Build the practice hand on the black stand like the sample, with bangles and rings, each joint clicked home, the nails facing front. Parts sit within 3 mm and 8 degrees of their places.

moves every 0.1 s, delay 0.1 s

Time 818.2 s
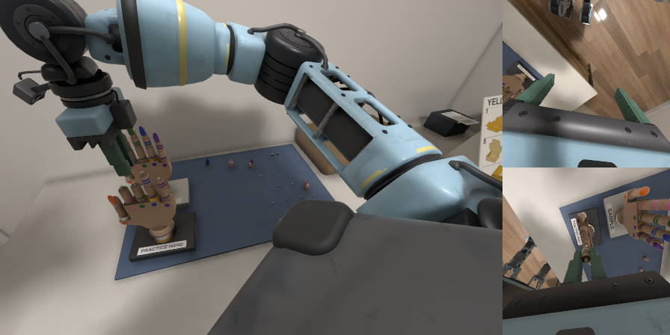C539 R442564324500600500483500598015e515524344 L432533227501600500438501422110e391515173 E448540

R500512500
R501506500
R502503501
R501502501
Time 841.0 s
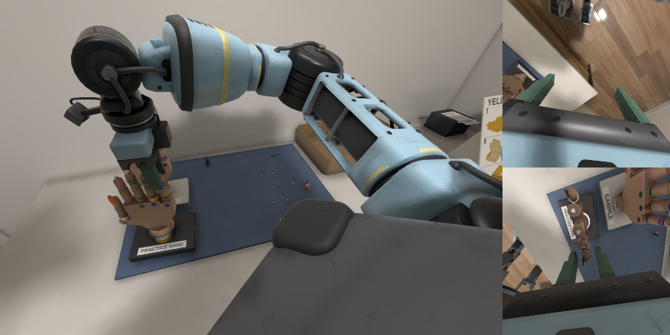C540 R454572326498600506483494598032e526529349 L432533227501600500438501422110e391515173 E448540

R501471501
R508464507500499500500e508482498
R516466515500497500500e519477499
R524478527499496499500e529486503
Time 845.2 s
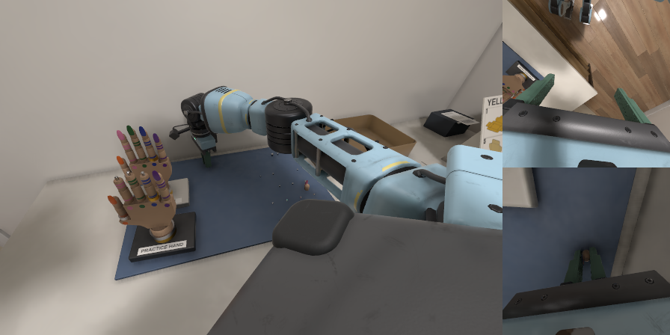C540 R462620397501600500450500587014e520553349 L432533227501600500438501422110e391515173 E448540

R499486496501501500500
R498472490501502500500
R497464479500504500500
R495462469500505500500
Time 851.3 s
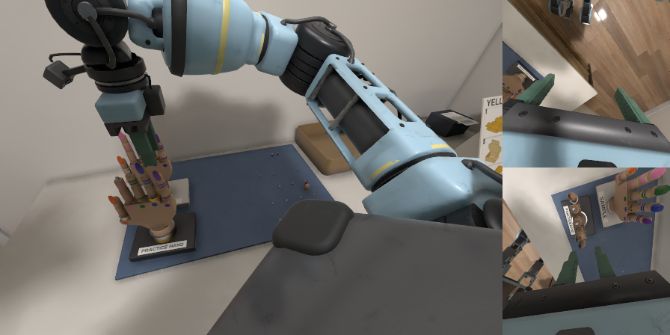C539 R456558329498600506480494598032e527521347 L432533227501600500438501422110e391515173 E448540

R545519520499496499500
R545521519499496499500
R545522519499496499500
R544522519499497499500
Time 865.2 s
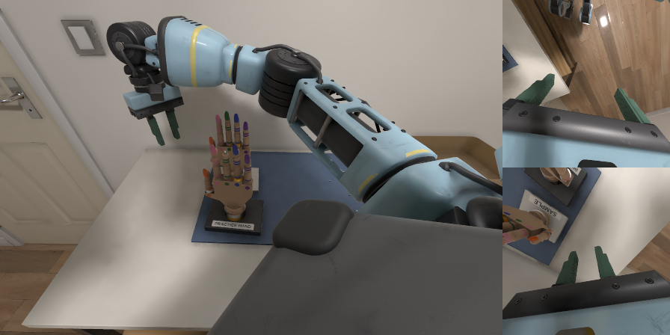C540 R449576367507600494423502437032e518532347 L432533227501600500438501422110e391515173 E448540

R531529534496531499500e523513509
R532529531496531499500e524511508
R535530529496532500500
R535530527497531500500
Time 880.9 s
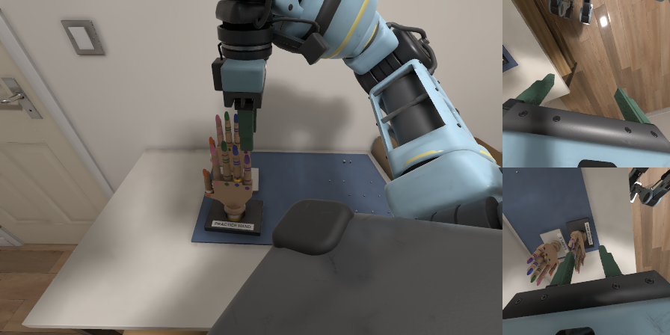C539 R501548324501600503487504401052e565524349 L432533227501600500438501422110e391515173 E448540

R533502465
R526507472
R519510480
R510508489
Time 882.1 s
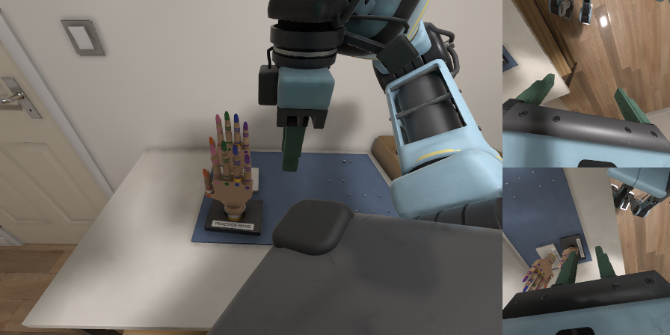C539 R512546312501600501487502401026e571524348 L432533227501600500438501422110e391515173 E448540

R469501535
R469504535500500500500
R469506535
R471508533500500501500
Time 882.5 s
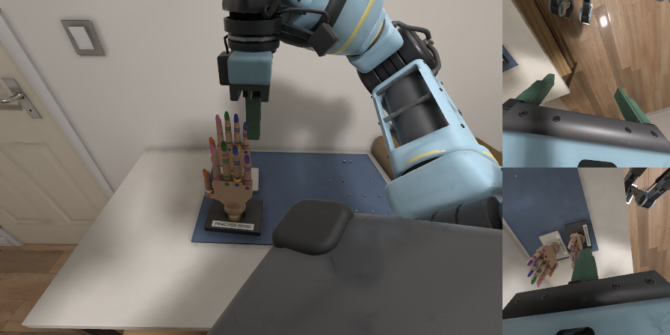C540 R499547327501600501487501401000e564525350 L432533227501600500438501422110e391515173 E448540

R473509530e487501502
R479512524500500501500
R486512516
R492509508
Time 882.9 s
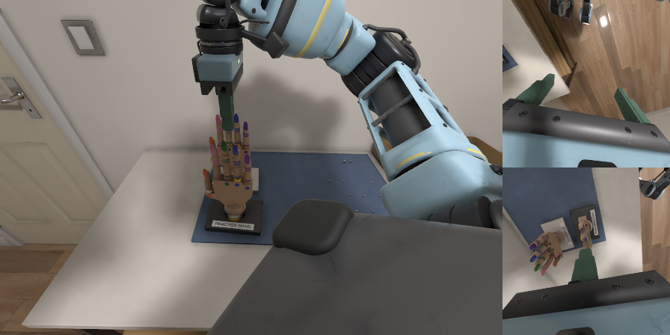C540 R488551340500600500487500401000e558526351 L432533227501600500438501422110e391515173 E448540

R497503503
hold
hold
R500508500
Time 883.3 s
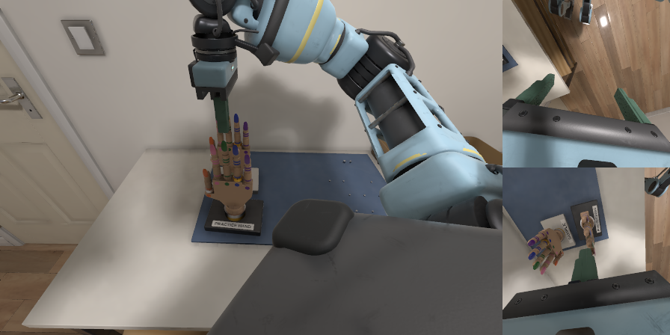C540 R486553342500600500487500401000e557527351 L432533227501600500438501422110e391515173 E448540

R500515500
R500515500499500500500
R500511500
R500511500
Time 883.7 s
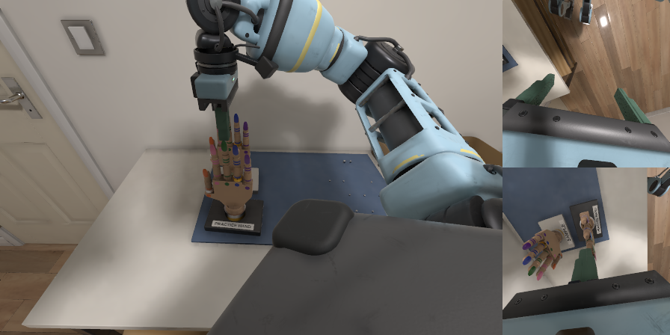C540 R486558342500600500487500401000e558529351 L432533227501600500438501422110e391515173 E448540

R500511500
R500512500
R501515500
R501514501
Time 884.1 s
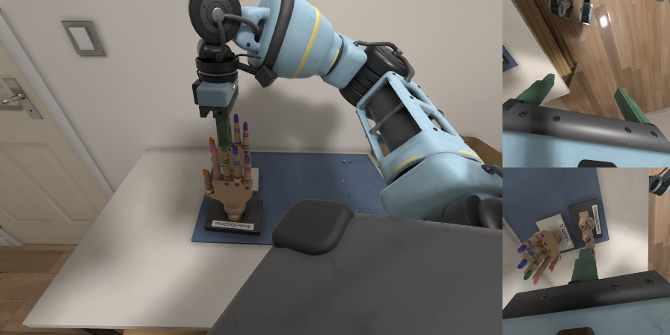C539 R486561342499600500487500401000e559531352 L432533227501600501438501422110e391515173 E448540

hold
hold
R500504501
R500494501
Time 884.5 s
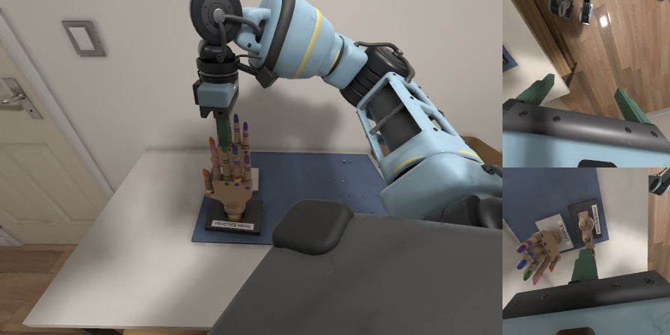C539 R486561342499600499487499401000e559531352 L432533227501600500438501422110e391516173 E448540

R500485501
R500480500
R501487499
Re501495499
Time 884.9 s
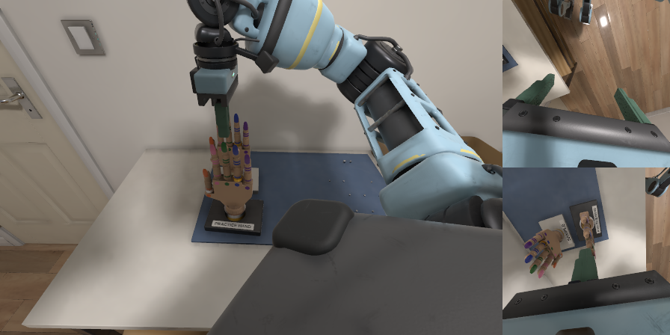C539 R486555342500600500487500401000e558529352 L432533227501600500438501422110e391515173 E448540

R500500501
hold
R501498499500500500540
R506491493500500500540
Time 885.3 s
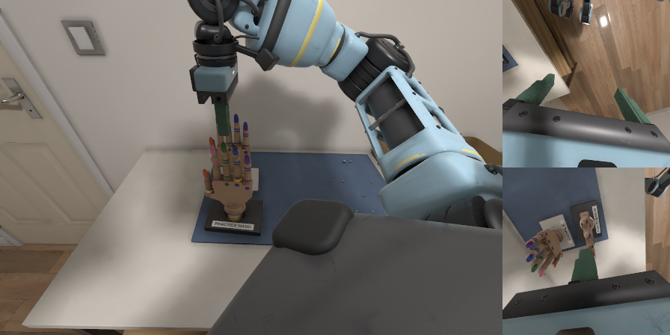C540 R487555342500600500487500401000e558528351 L432533227501600500438501422110e391515173 E448540

R513483485500500500540
R524483474500500500539
R532488465
R536493460e523496495
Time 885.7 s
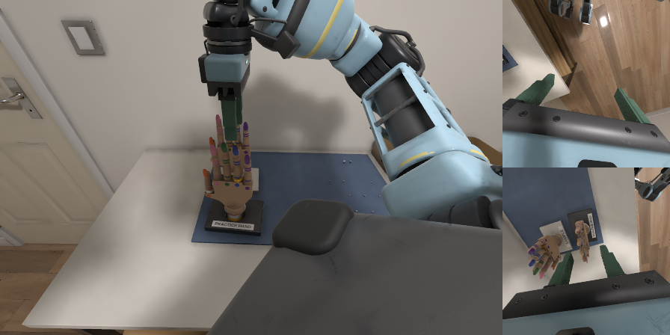C540 R494549333500600500487500401057e561526351 L432533227501600500438501422110e391515173 E448540

R537497459e524495494
R537500460
R534503462
R527509469
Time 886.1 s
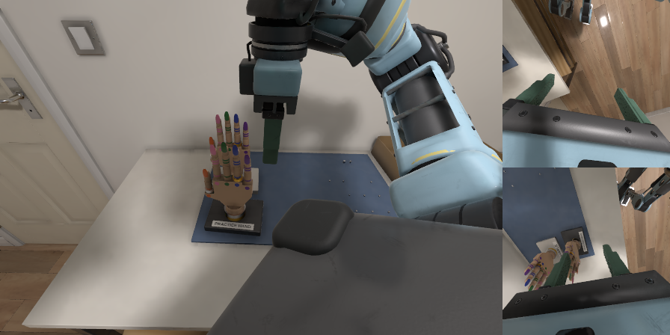C539 R509547316499600500487500401060e570525348 L432533227501600500438501422110e391515173 E448540

R519511479
R511508489
hold
hold
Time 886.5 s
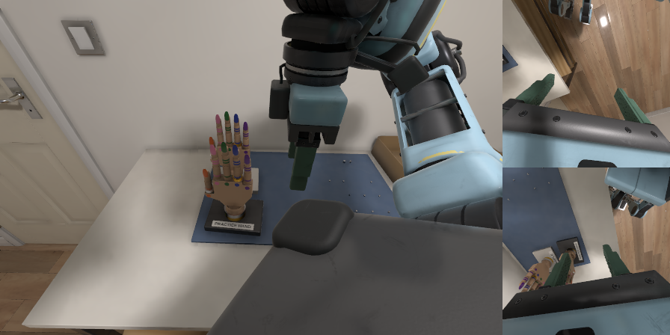C540 R516550308500600500487500401060e575526347 L432533227501600500438501422110e391515173 E448540

hold
hold
hold
hold
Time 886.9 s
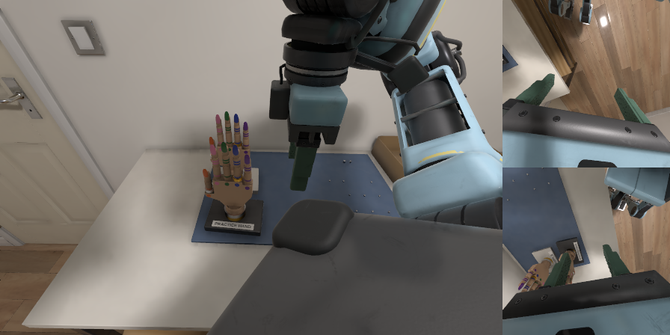C540 R516550308500600499487499401060e575526347 L432533227501600500438501422110e391515173 E448540

hold
hold
hold
hold
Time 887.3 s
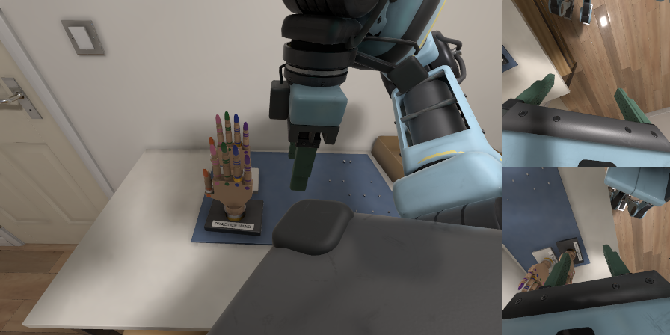C540 R516550308500600499487499401060e575526347 L432533227501600500438501422110e391515173 E448540

done
